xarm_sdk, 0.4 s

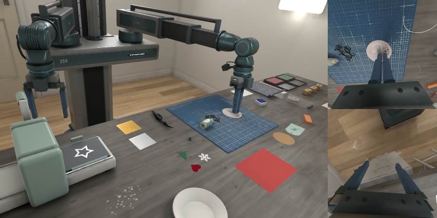R 430 -331 777, 0 0 -100, 44 90 0, 80. L 714 273 779, 12 -1 -99, -1 100 -1, 4. Camera 1104 -416 1154, -68 56 -48, 60 80 9
right.set_servo_cartesian([430.4, -331.0, 777.3, 179.8, 0.1, 154.1])
right.set_gripper_position(850)
left.set_servo_cartesian([713.6, 272.7, 778.7, -179.7, 6.9, -179.6])
left.set_gripper_position(39)

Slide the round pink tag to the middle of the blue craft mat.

right.set_servo_cartesian([430.0, -329.9, 776.1, 179.8, 0.1, 154.1])
left.set_servo_cartesian([713.6, 271.9, 777.3, -179.7, 6.8, -179.6])
left.set_gripper_position(73)
